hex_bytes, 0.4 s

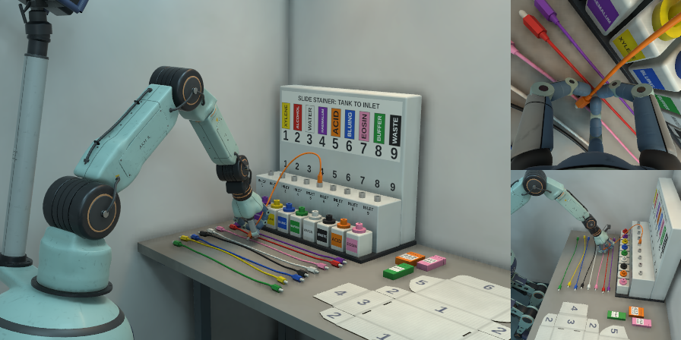R 2 585 1860, 27 86 43, 87 -3 -48, 11, tips 0 -17 133, 8 5 133, -12 7 133. Base. Camera 610, 0 21 98, 100 0 0

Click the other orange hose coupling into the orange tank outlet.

800800800800800800F448008008007C37DD7FA800800800800800800
